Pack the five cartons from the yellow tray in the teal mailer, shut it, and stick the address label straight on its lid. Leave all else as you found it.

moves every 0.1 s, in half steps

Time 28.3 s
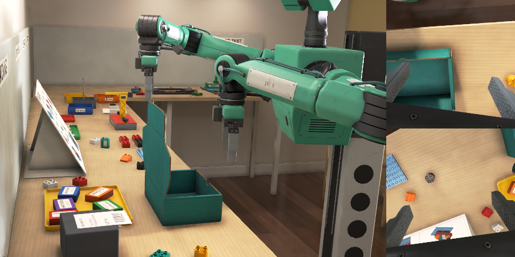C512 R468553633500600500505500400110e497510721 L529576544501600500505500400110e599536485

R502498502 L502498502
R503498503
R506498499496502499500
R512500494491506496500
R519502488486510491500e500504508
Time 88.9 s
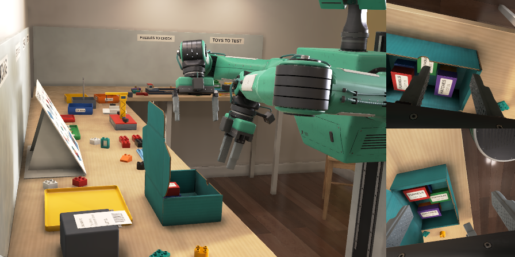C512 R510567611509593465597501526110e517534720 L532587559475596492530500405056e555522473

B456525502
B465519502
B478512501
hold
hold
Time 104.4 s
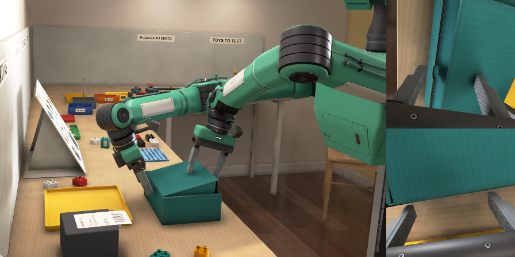C512 R474606567539591511529500404100e516551629 L514599569478597493407477472068e560508493

L514526501511500470500e494540492
L510526502506498481500e495530497
L508522500e496520499
L504514501
L504506499
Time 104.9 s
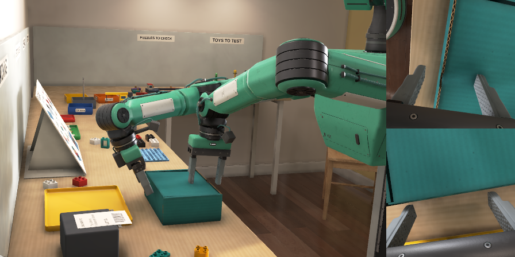C512 R474606567539591512529500404100e516551629 L516604569492600497405492471069e559514493

hold
hold
R496480499 L507486497
R492456500500498502500 L506466491
R490426508493488505500 L493444466501502506500
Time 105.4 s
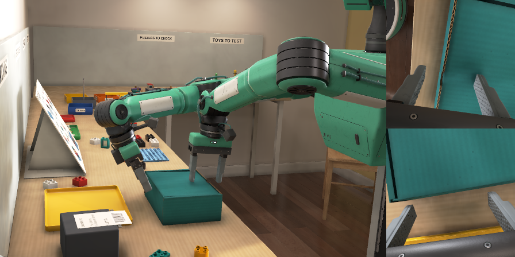C512 R472603566539591512529500404100e516549628 L516601568493600497405492471068e560513492

R494414517486474509500 L479440438496504516500e535462455
R508438528477456513500 L461458409495504523500e541468446
R525472536467442517500 L446480394491504529500
R532494542463434518500 L438494384491504533500
R534496540463432520500e497514612 L438496384491504533500
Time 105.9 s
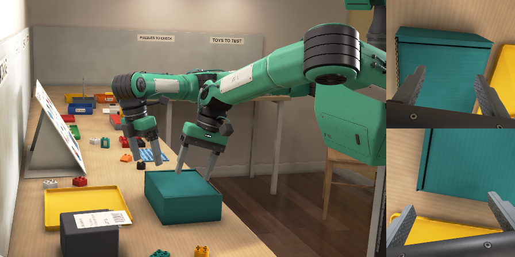C512 R475590574523597503566487426100e512546651 L504593545472596493408471475068e570506477

R535494537463432520500 L439494382491504533500
R537492537463432520500 L441492382491506533500e543512446
R537494537463432518500 L441494382490506535500e542516450
R537492537463434518500 L440492386491504533500e539520455
R537492535465436519500 L441492388491504533500e536524459
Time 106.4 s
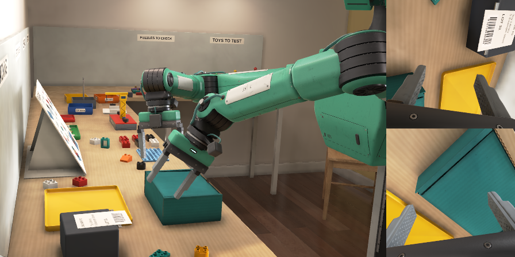C512 R484589583509598480598488484100e516551678 L487591515445583489419444482068e582509463

R536490533467440517500 L448492396491504529500
R529492525474452515500 L461494419495504523500
R520496519481466510500 L474496445496502518500
R510496508491484504500 L487496475
hold
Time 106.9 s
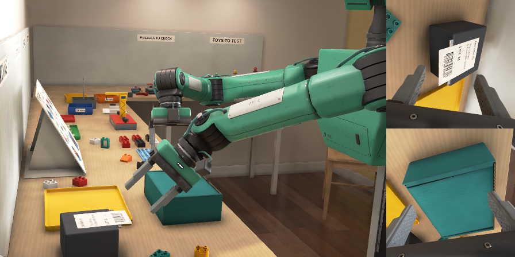C512 R490587589508593464598500522100e522555693 L477591497431571487430429487068e588515456

R502498500
R502498500500500500500
hold
hold
L500504500500504510493
L500512500501510523477
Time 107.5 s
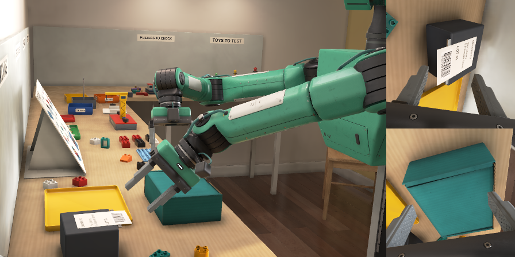C512 R490587589508593463598500522100e522555693 L477591497427567489434426489051e588516456

L499524496504518538500
L499528494505524548489
L501532494505524550500
L503528497504522546500
L500524498504522544500
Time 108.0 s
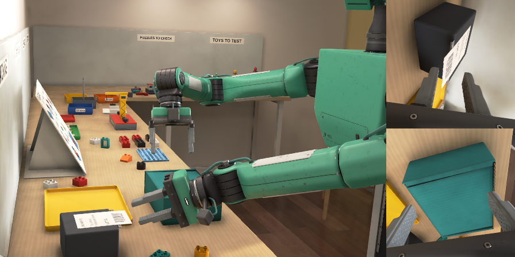C512 R490587589508593463598500522100e522555693 L476598497406534508466406494034e601543446

R502500502 L492520498503520542500
L482522496500516537500
L474518498498508526500e511608533
L471512500497502514466
L479500503498500508500
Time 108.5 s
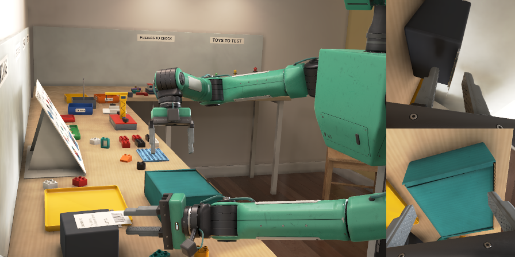C512 R490588589508593464598500522100e522555693 L471602496402512517487401496033e608572450

L491498504
hold
hold
hold
hold
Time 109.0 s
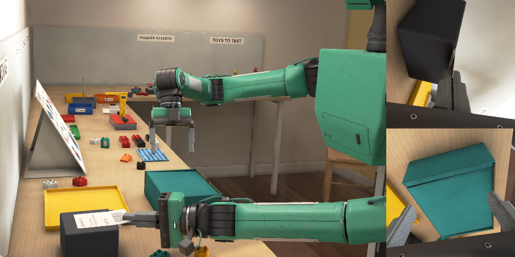C512 R490588589508593463598500522100e522555693 L469601496402508517491401496000e607574451

hold
L505494503501500494500
L511474505
L518446510
L527430516500500498500
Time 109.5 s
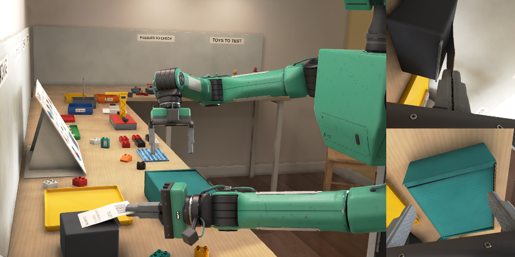C512 R490588589508593463598500522100e522555693 L472594498402511517489401495000e607568448

L539444544500502498500
L553470575e498468491
L560488598500502500500e492488500
L563496604500502502500e488504506
L563500604
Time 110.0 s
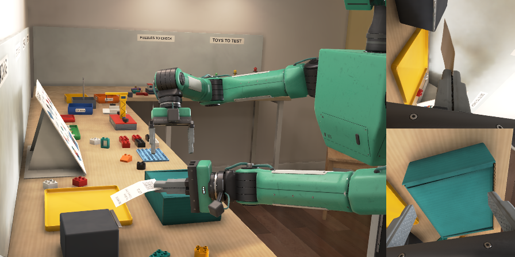C512 R490588589508593463598500522100e522555693 L486589518402511518488401496000e607560446

L565500605500502502500
L565500603500504502500
L565498605e470524524
R502498500 L563498602500502502500e464528531
L563500604500502502500e461534536
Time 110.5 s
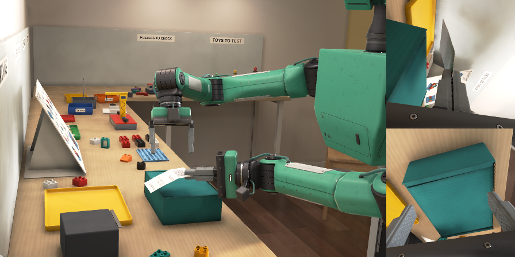C512 R490587589508593463598500522100e522555693 L502589542403510520489401496000e601566451

L561506602500504502500e459540544
L552510596500502500500
L533526581501502496500
L513540562502502492500
L498544536502502492500
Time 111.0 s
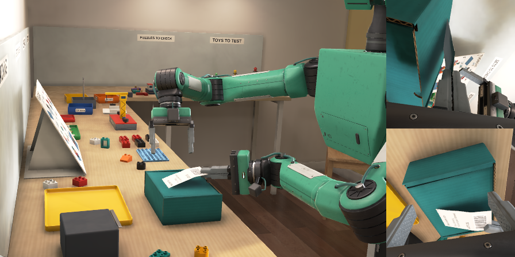C512 R490588589508593463598500522100e522555693 L512595566403513522486401496000e592577463

L493538521503500495500
L494522509503500497500e492506510
hold
hold
hold
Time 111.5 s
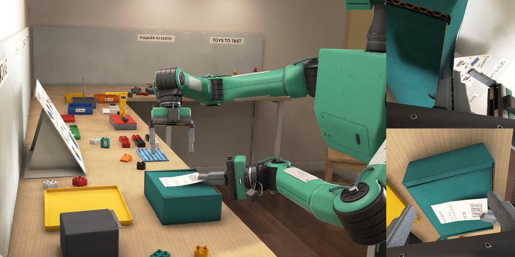C512 R490587589508593463598500522100e522555693 L511599567404515522484402494000e590580466

R500502484508500502460 L502498492
R498506463516502504460 L502498484500498500500
R498510438525504506460
R497514423533506507460 L502498492
R497514415539506509460
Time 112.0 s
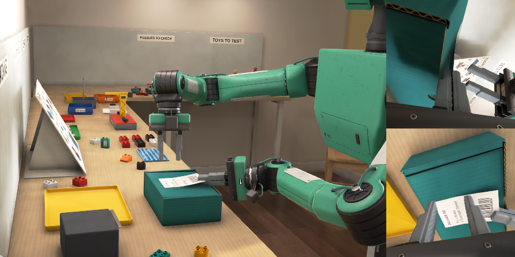C512 R489590575504598483598499519027e516552676 L511599565403515521483402494000e591579465

R496518417537506508462
R501528433527504506500
R504538456516502504500
R505538477e502508466
R504530491
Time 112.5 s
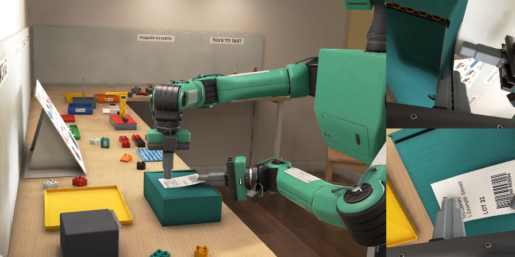C512 R489599562501600500599499516000e513550652 L511599565403515521483402494000e591579465

R502522498
R502518500
hold
hold
L502500502500500500510
